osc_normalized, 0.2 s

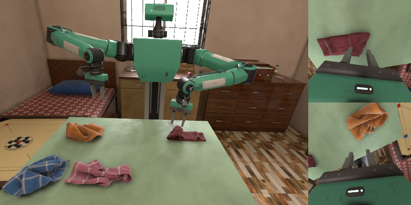R 483 -311 984, 0 0 -100, -34 -94 0, 41. L 531 113 866, 4 -11 -99, -29 -95 9, 45. Base. Camera 1306 -35 1320, -92 2 -40, 0 100 4

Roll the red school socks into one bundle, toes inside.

[0.000, -0.002, -0.001, 0.000, 0.000, 0.000, 0.26, -0.006, -0.075, -0.026, 0.208, -0.041, -0.070, 0.19, 0.000, 0.000, 0.000]
